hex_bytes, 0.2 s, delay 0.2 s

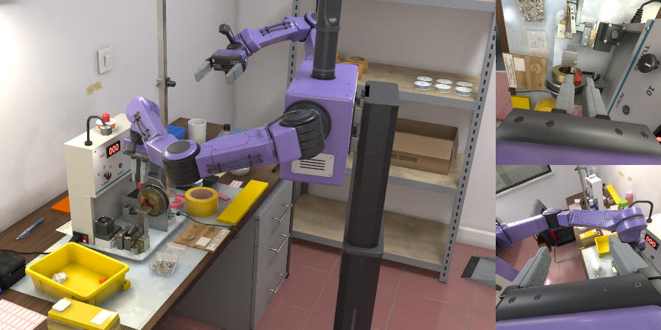R -80 479 1656, -44 30 -85, -87 10 49, 94. L -291 779 1601, -8 100 3, -93 -8 37, 18. Base. Camera 1007, 2 41 91, 100 -4 0

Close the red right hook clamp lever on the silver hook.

8008008008008008000007FC7508286707FA7FFCD6800800800
